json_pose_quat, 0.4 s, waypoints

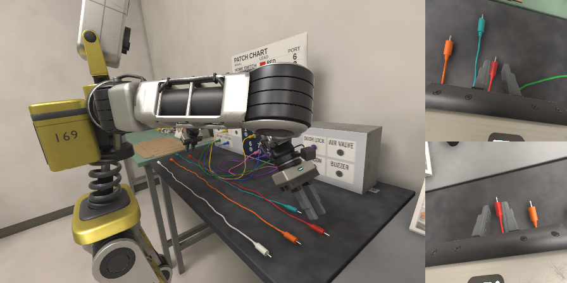R 401 -415 53, 0 -57 -82, -100 -1 0, 22. L 423 359 53, 2 58 -82, 100 -4 0, 23. Base. Camera -5 -661 371, 48 84 -26, 85 -52 -12
{"right": {"position": [0.401, -0.415, 0.053], "rotation": [0.211, 0.678, -0.671, 0.212], "gripper": 0.022}, "left": {"position": [0.423, 0.359, 0.053], "rotation": [0.211, -0.686, -0.662, -0.218], "gripper": 0.023}, "base": [0.000, 0.000, 0.000]}

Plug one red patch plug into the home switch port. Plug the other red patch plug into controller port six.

{"right": {"position": [0.401, -0.415, 0.018], "rotation": [0.212, 0.675, -0.674, 0.211]}, "left": {"position": [0.423, 0.359, 0.017]}}
